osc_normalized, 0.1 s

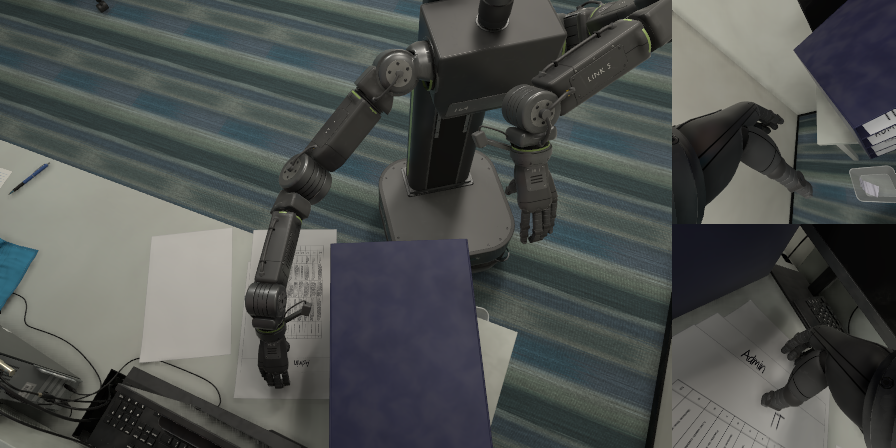R 587 -575 12, -1 0 -100, 99 -16 -1, 60, tips 13 4 105, 18 77 105, 4 74 105, -11 73 103, -23 75 92. L 474 -77 330, 0 0 -100, -100 0 0, 81, tips 13 10 103, 18 -89 104, 3 -90 105, -11 -90 102, -24 -88 86. Camera 853 -400 1181, -45 0 -89, 17 98 -9

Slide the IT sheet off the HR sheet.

[0.000, 0.000, 0.000, 0.000, 0.000, 0.000, -0.45, 0.000, 0.000, 0.000, 0.004, -0.006, -0.004, 0.000, 0.000, 0.000, 0.000, 0.000, 0.000, 0.000, 0.000, 0.000, 0.000, 0.000, 0.000, 0.000, 0.000, 0.000, -1.00, 0.000, 0.000, 0.000, 0.000, 0.000, 0.000, 0.000, 0.000, 0.000, 0.000, 0.000, 0.000, 0.000, 0.000, 0.000]
